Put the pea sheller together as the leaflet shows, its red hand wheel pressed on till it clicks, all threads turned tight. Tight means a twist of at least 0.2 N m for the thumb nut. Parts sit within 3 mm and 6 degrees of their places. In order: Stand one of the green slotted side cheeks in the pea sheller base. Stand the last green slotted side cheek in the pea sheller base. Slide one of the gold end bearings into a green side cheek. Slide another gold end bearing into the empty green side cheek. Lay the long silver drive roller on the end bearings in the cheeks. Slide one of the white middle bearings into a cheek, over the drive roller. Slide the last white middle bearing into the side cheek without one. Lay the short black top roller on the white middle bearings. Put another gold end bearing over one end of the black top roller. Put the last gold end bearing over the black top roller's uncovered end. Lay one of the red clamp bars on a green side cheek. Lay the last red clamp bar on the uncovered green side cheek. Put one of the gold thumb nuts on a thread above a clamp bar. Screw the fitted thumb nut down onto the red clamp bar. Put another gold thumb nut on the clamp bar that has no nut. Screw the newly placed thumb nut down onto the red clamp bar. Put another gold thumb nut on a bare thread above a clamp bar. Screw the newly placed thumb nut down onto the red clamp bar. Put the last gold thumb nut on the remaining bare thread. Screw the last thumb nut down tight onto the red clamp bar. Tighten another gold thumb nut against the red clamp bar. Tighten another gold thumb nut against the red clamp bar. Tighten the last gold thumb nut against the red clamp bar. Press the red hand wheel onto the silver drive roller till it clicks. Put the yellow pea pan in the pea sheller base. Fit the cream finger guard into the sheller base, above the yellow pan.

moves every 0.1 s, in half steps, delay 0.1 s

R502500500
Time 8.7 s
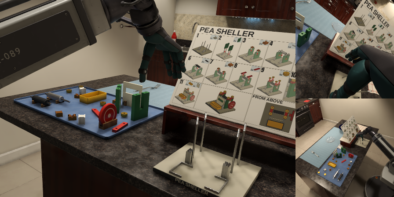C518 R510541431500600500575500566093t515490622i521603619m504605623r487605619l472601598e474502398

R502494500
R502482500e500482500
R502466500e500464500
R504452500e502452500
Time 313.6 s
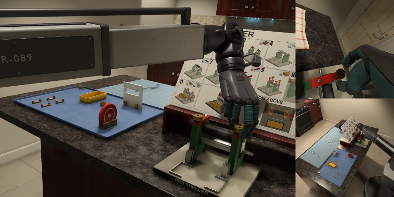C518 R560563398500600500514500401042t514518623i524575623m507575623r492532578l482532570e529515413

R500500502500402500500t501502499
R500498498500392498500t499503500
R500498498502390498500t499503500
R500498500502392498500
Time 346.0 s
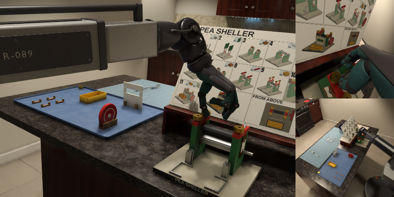C518 R550562423499600501599501488037t508523621i524575623m506575623r492531578l482532571e502515409

R517502535t510496501
R530502526t511502500
R539502509t508507500
R540500493t503508499
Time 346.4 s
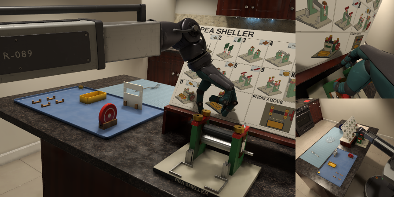C518 R553562429499600501599501488047t518513623i524575623m506575623r492531578l482532571e504515414

R531500480t500507499
R518500473t497504499
R502502470t496502500
R488500473t496500500
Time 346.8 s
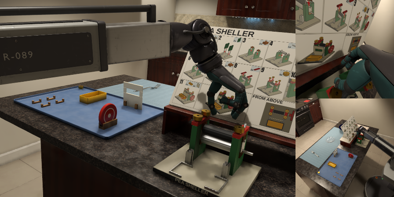C518 R558562424499600501599501488039t518521622i524575623m506575623r492531578l482532571e509515412

R475500484
R465500495t498497500
R465502509
R467502521t500492502
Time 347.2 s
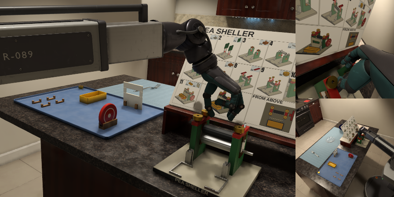C518 R553562421500600501599501488034t513526621i524575623m506575623r492531578l482532571e505515408

R468502527t502491502
R466502529500494500500t506492502
R477502520500454500500t507496501
R492502507500412500500t502501500
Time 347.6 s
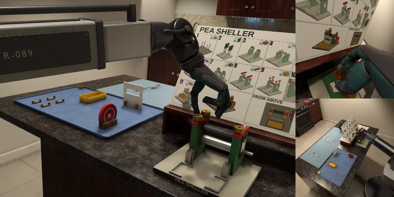C518 R546563426500600501600501493043t514517623i524575623m506575623r492531578l482532571e498515411

R502500498502392500500t500503499
R504498498502386500500
R504498498502384500500
R506498498504384500500
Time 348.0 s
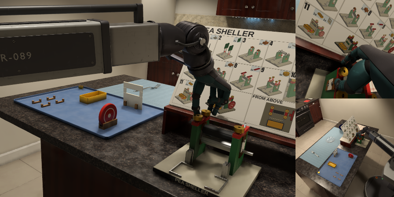C518 R545563426499600499577501564041t516519622i524575623m506575623r492531578l482532571e503515397

R506500500504384500500
R504500500504390500500
R504500502504430500500
R504500500502470502500
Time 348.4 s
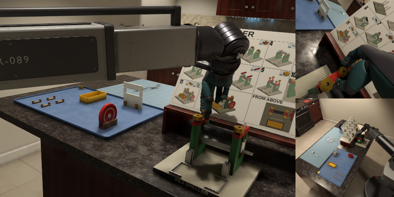C518 R546563426500600500509500600040t515520622i524575623m506575623r492531578l482532571e521515390

hold
hold
R500498502t500501500i500499500m500498500
R498496502t500504500i500495500m500494500
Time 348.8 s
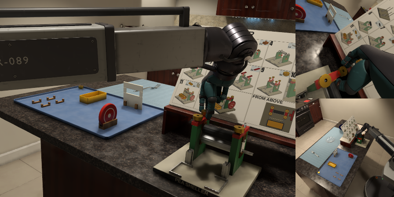C518 R546563426499600501503499600040t515520622i524575623m506575623r492531578l482532571e525515390

Rt500508500i500492500m500491500
Rt500510500i500490500m500490500
R502500502t500511500i500490499m500494499
Rt500508500i500495500m500494500
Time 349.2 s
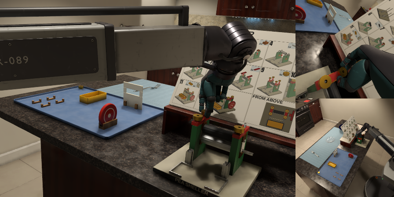C518 R545562426499600501503499600022t515528622i524566623m506565623r492531578l482532571e525515390

Rt500500499m500499500
Rt501511496i499495499m500495498r500500498l501500499
Rt502522491i498489497m500490495r500499496l501499496
R502500500500504500500t503530487i498486496m500486494l502499496
R500500500500516500500r500499496l502499496
